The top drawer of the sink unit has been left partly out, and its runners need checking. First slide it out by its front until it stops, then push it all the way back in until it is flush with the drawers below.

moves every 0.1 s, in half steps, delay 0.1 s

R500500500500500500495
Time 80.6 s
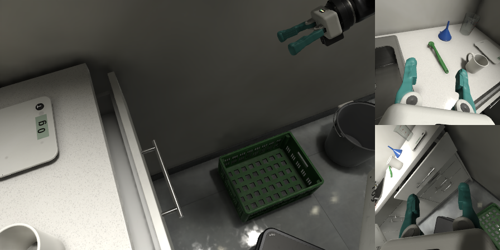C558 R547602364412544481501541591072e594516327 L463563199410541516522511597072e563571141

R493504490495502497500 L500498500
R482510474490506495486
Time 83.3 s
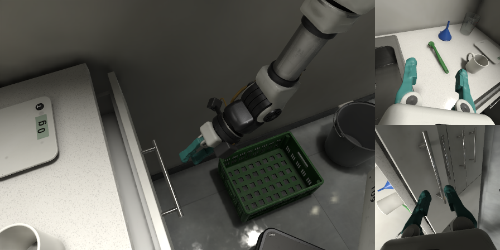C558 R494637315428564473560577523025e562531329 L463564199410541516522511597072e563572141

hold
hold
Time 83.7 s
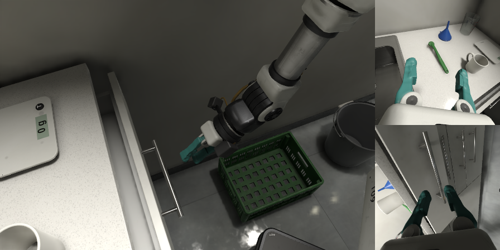C558 R495637315428564473560577523025e562531329 L463563199410541516522511597072e563572141

R452544481
R448548480
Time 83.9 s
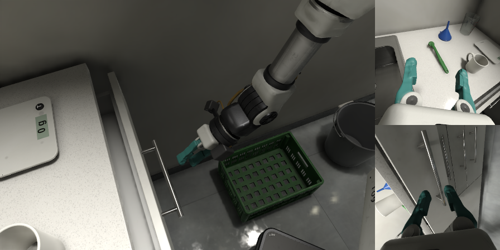C558 R492640314428564473560577523025e559534329 L463563199410541516522511597072e563572141

R452544481
R464534486
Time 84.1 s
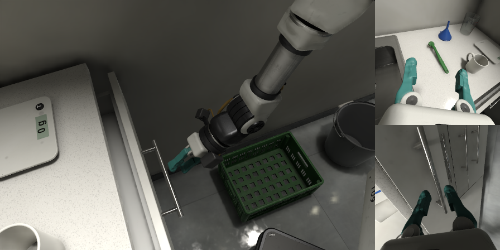C558 R486645312428564473560577522025e555539329 L463564199410541516522511597072e563572141

R476520491
R486512494
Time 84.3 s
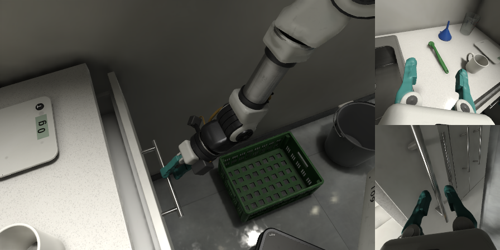C558 R482649310428564473560577523025e551544328 L463564199410541516522511597072e563572141

R493504496
hold
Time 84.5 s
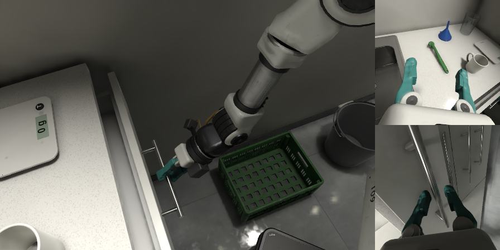C558 R480650310428564473560577523025e550545328 L463563199410541516522511597072e563572141

hold
R502498501500500500475
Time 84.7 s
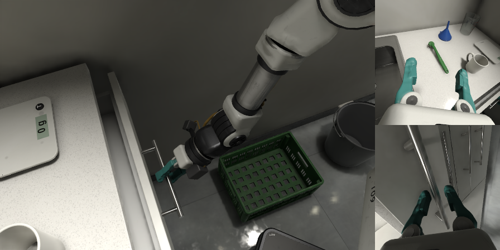C558 R480650309428564473560577523025e550546328 L463564199410541516522511597072e563572141

hold
hold
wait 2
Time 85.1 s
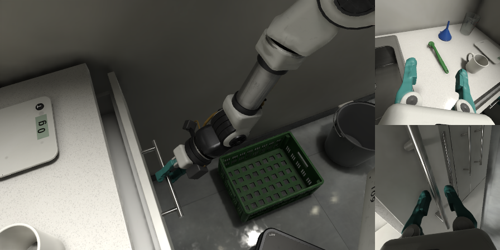C558 R480650310428564473560576523023e550546328 L463564199410541516522511597072e563572141

R502500501
hold
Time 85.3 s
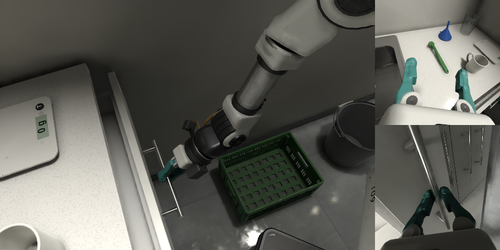C558 R479650309428564473560577523009e550546328 L463564199410541516522511597072e563572141

hold
R517500507
R535500512
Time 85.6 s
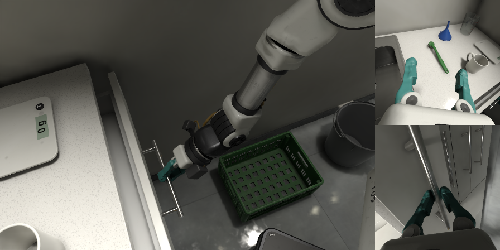C558 R479650309428564473560577523009e550546328 L463564199410541516522511597072e563572141

R561500523
R580500530
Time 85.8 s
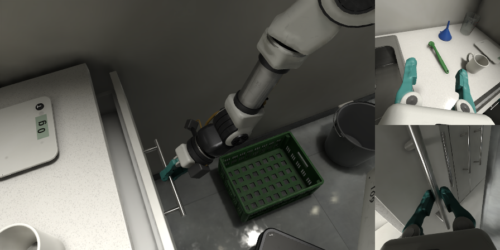C558 R482650310428564473560577523009e551545328 L462564199410541516522511597072e563572141

R595500536
R599500537e541486533
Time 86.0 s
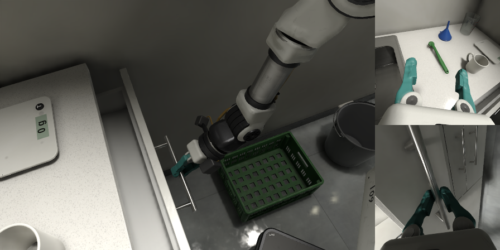C558 R489650313428564473560576523009e553543330 L463564199410541516523511597072e563572141

R601500538
R601500538
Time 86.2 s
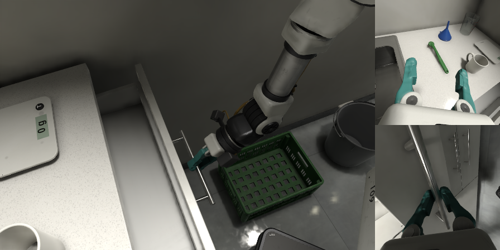C558 R499650317428564473560576523009e557541333 L463564199410541516523511597072e563572141

R604500540
R601500538
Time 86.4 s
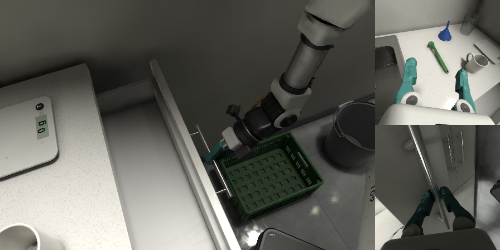C558 R509650320428564473560577523009e562540336 L463564199410541516523511597072e563572141

R604500540
R606498539
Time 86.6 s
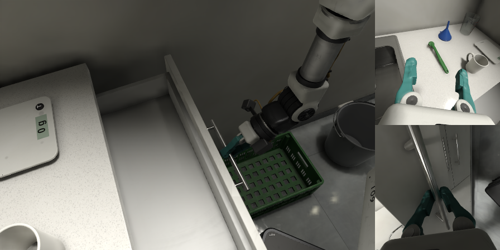C558 R518650324428564473560577523008e566539339 L463564199410541516523511597072e563572141

R606498541
R604498540
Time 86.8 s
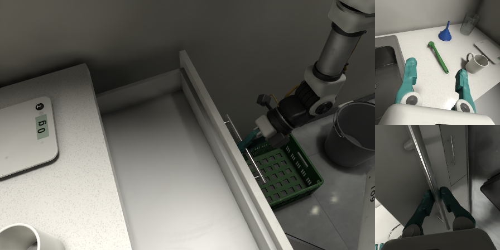C558 R529651328428564473560576523008e570539341 L463564199410541516523511597072e563572141

R604498540
R601498538
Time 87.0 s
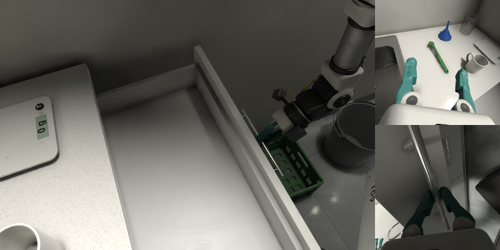C558 R539651332429564473560576523007e575539343 L463564199410541516523511597072e563572141

R597498537
R587498532
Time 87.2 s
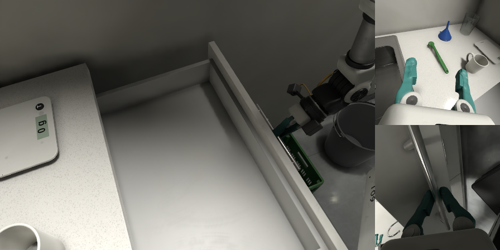C558 R549651335429564473560576523007e579539345 L463563199410541516523511597072e563572141

R571496527
R556496521
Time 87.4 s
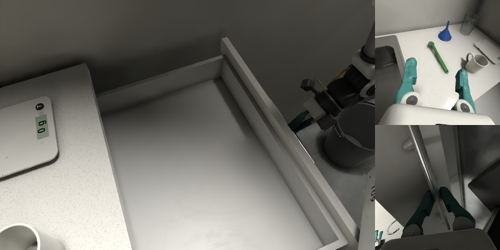C558 R557651339429564473560576523007e582540347 L463563199410541516523511597072e563572141

R543496516
R533496513
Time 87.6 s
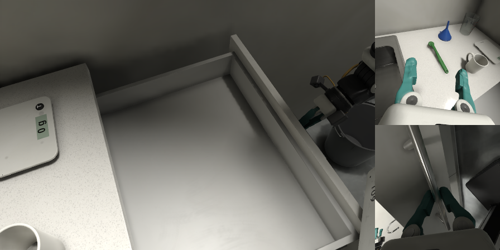C558 R563651341429565473560576523007e585540348 L463563199410541516523511597072e563571141

R528496510
R524496510
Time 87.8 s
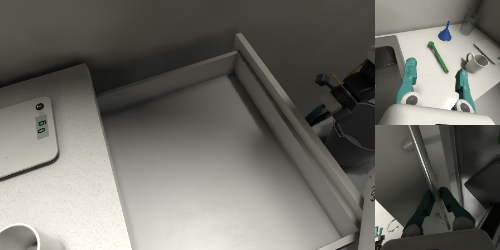C558 R566651342429564473560576523007e586541349 L463563199410541516523511597072e563571141

R521496508
hold
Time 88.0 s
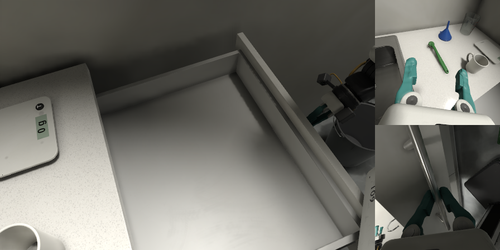C558 R567651342428564473560577523007e587541349 L462564199410541516522511597072e563571141

hold
R507498502 L507496502
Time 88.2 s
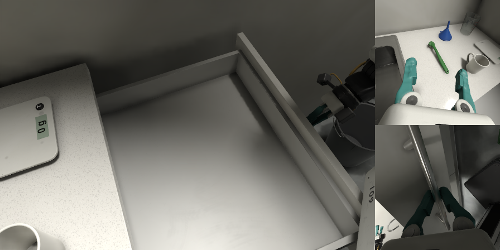C558 R567651342428564473560577523007e587542349 L462564198410541516522510597072e563572141

R489500497
R460500485
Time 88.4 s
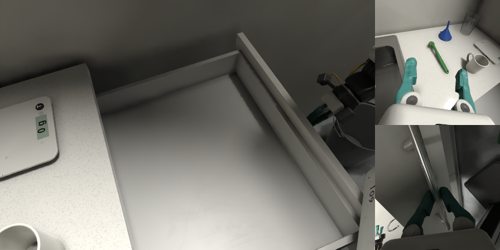C558 R567651342428564473560577523007e587541349 L463564199410541516523511597072e563572141

R429498473
R401498463 L498500499
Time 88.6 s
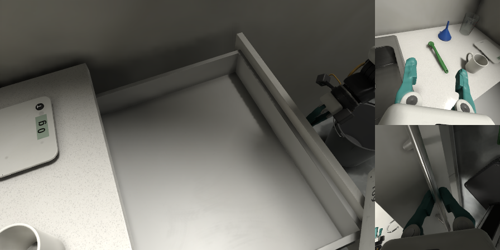C558 R565651341428565474561576523005e585541349 L464563199410541516523511597072e563572141

R389498459 L493502498
R387498459e461492481
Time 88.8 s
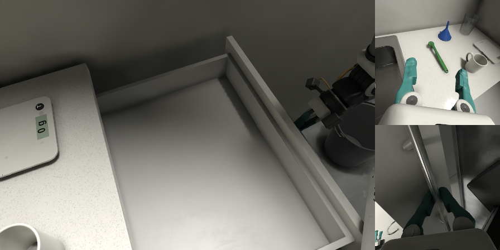C558 R556651338428565474560576522004e581540347 L464563199410541516522511597072e563571141

R392498460
R397496462 L501498504
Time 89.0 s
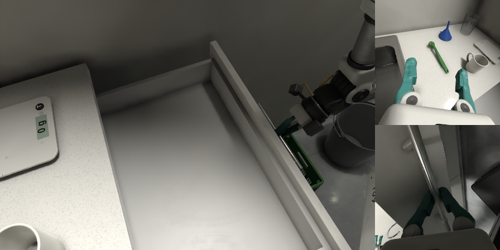C558 R544651334428565474561576523004e577539345 L463564198410541516522511597072e563571141

R399496462
R394496461
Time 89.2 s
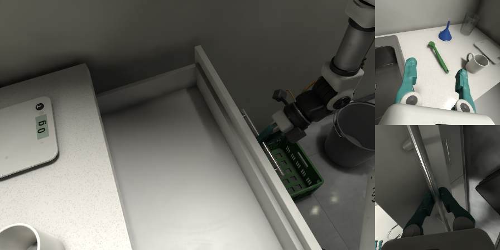C558 R534651330428565474561576522004e573539343 L463563199410541516522511597072e563571141

R394496461
R394496461
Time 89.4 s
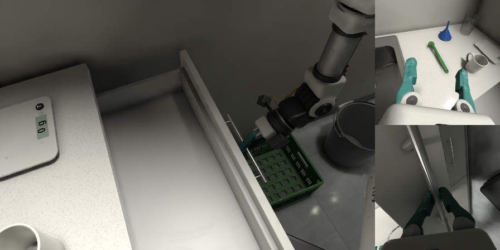C558 R523651326428565474561576522004e568539340 L463563199410541516522511597072e563571141

R394496461
R394496461
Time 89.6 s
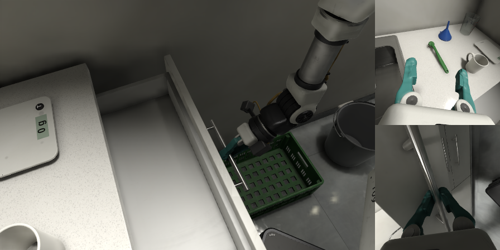C558 R512651322428565474561576522004e563540337 L463563199410541516522511597072e563571141

R395496463
R395496463
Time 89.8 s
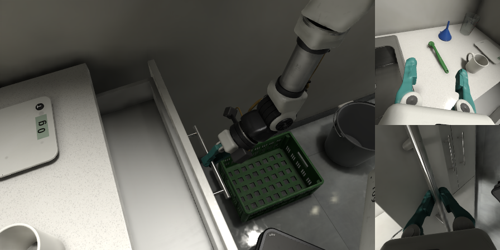C558 R502651318428565474561576522004e558542334 L463563199410541516522511597072e563571141

R395496463
R395496463
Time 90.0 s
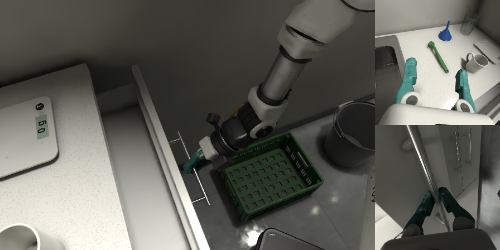C558 R491651314429565474561576522004e553544331 L463563199410541516522511597072e563571141

R397496464e466532479
R407496468
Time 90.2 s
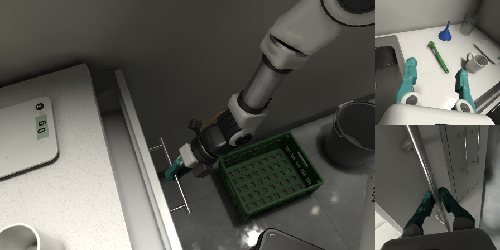C558 R480651309429565473561576523004e549546328 L463563199410541516522511597072e563571141

R418496472
R437494479
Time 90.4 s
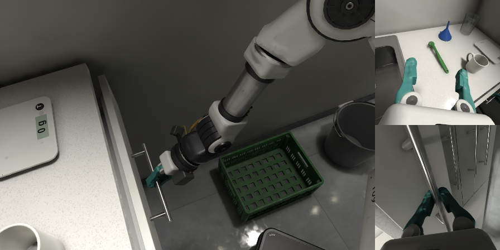C558 R470651306429565473561576523004e546550326 L463563199410541516522511597072e563571141

R449494484
R460494487
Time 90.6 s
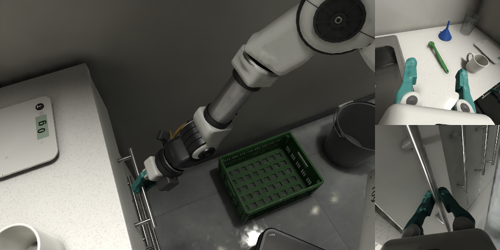C558 R463651303429565473561576523003e544553324 L463564199410541516522511597072e563571141

R465494490
R473494494
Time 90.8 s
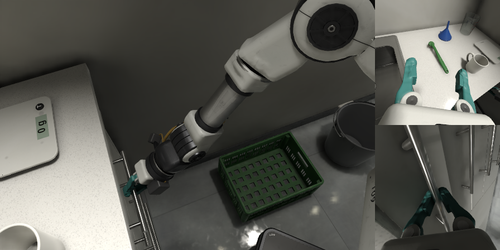C558 R458651301429565473561576523003e542555323 L463564199410541516522511597072e563571141

R484494496
R492494500
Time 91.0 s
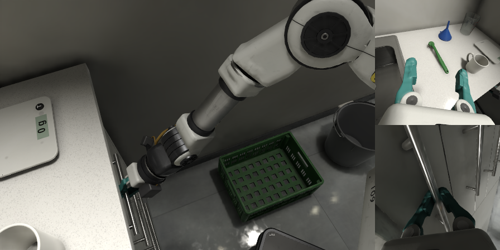C558 R455651300429565473561576523003e541557323 L463564199410541516522511597072e563571141

hold
hold
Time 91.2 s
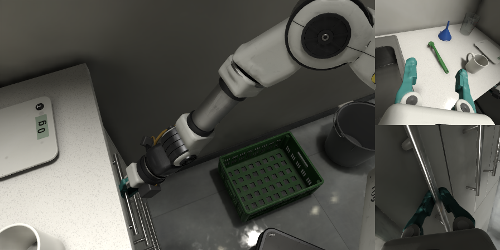C558 R455651300429565473561576523003e541558323 L463563199410541516523511597072e563571141

hold
R494494500
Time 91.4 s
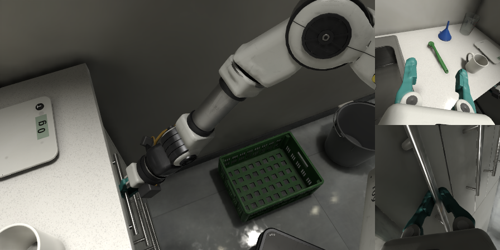C558 R455651300429565473561576523003e541558323 L463563199410541516523511597072e563571141

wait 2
R496496501
R500496500501500502519
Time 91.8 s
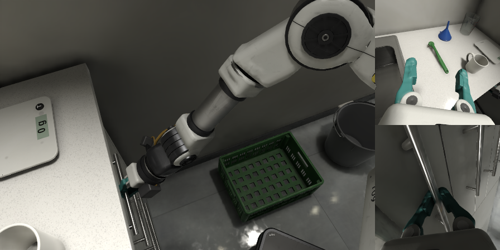C558 R455651300429565473561576523003e541558322 L463563199410541516522511597072e563571141

hold
hold
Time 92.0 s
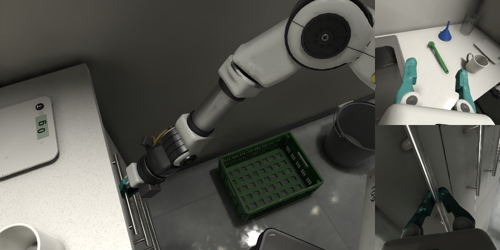C558 R455651300429565473561576523003e541557322 L463564199410541516522511597072e563571141

hold
hold
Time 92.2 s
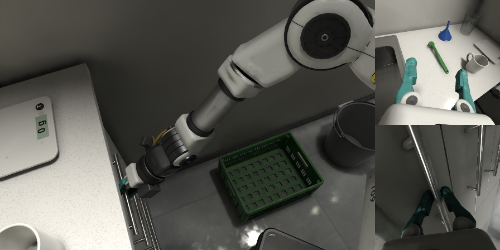C558 R454651300429565473561576523023e541557322 L463564199410541516522511597072e563571141

hold
R506498505
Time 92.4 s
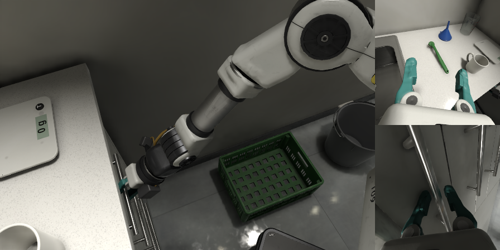C558 R454651300429565473560576523025e541557322 L463564199410541516522511597072e563571141

R517488507
R531474512498500501535
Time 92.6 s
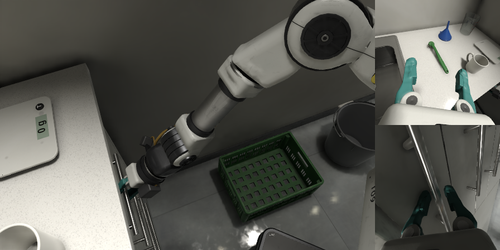C558 R455651300429565473560576523025e541557322 L463564199410541516522511597072e563571141

R552458520
R573446528500500500540
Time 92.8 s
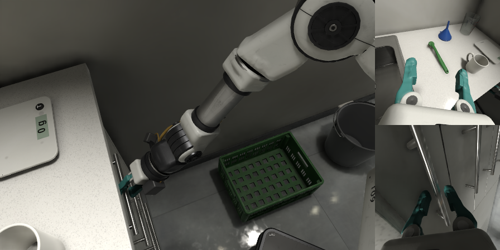C558 R458648301428564473560577522025e542554323 L463564199410541516523511597072e563571141

R592442535500500500540
R601446536500500500539e565426522
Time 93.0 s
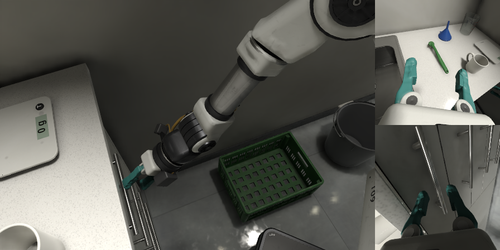C558 R466642304428564473560577522043e546547324 L463564199410541516523511597072e563571141

R594456534
R580468528
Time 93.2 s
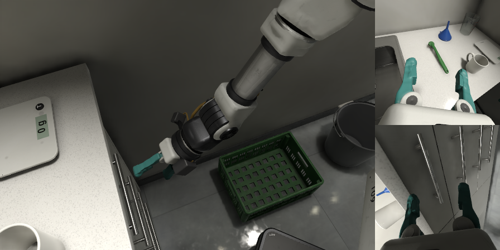C558 R476637308428564474560577522071e553539326 L463564199410541516523511597072e563572141

R556478521
R537488512
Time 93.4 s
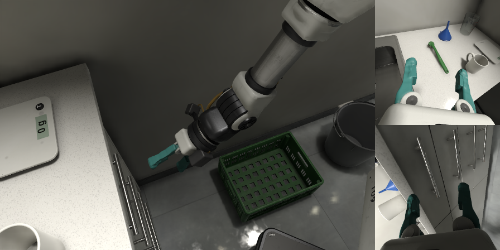C558 R483634311428564474560577522071e558534327 L463563199410541516523511597072e563572141

R518494505
hold
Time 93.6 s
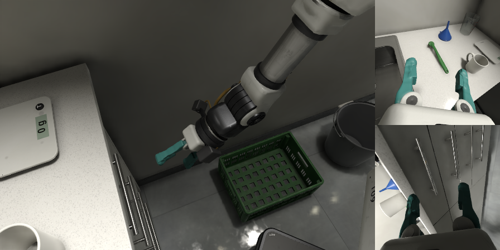C558 R486634312428564474560576522071e561532328 L463564199410541516523511597072e563572141

R502498501
hold
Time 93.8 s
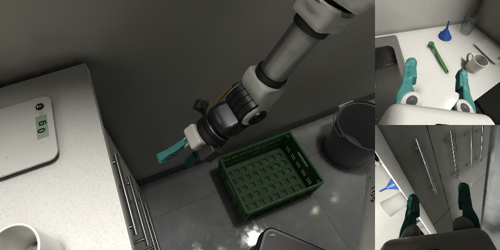C558 R486633312428564473560576522071e561531328 L463564199410541516522511597072e563572141

hold
hold
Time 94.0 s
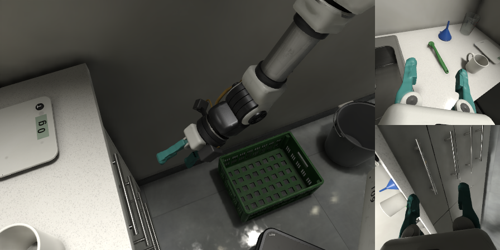C558 R486633312428564473560576522071e561531328 L463564199410541516523511597072e563572141

hold
hold
